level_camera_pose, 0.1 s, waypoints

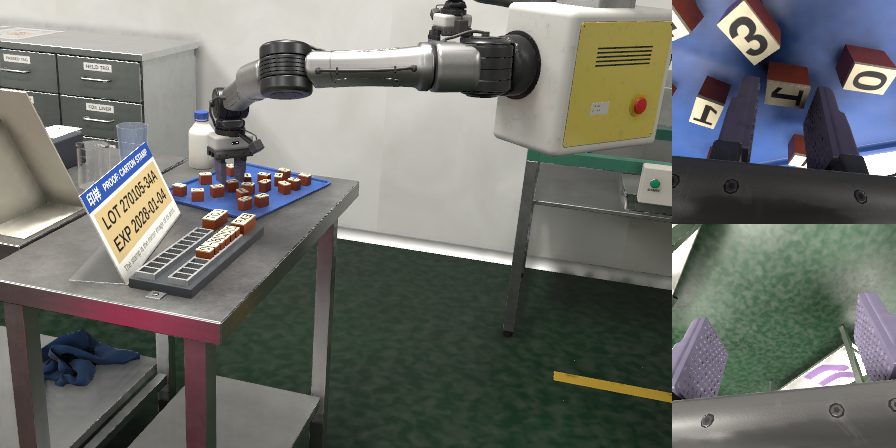R 318 272 2099, 0 100 0, 86 0 51, 94. L -223 532 1736, 0 100 0, -84 0 -54, 35. Base. Camera 572, 2 35 94, 100 -5 0
R580568775500600500586500551094 L444633684500600500416500446035 B500500500

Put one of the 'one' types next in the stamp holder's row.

L444635684500600500415500447031
